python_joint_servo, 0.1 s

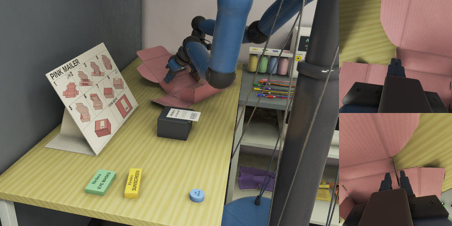R joints -12 33 61 0 -94 -1, 614 -101 77, 1 0 -100, 23 -97 0, 24. L joints -20 3 98 -19 -72 35, 550 115 77, 54 13 -83, 24 -97 0, 2. Torso joints 697. Base. Camera -668 978 617, 73 -53 -43, -57 -82 3
right.servo_j([-0.212, 0.571, 1.066, -0.001, -1.632, -0.016])
right.gripper.move(0.024)
left.servo_j([-0.356, 0.050, 1.703, -0.335, -1.263, 0.618])
left.gripper.move(0.002)
torso.move(0.697)
base.move(0.000, 0.000, 0.000)

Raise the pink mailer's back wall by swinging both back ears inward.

right.servo_j([-0.211, 0.555, 1.084, 0.003, -1.643, -0.018])
right.gripper.move(0.000)
left.servo_j([-0.415, -0.044, 1.727, -0.479, -1.093, 0.740])
left.gripper.move(0.000)
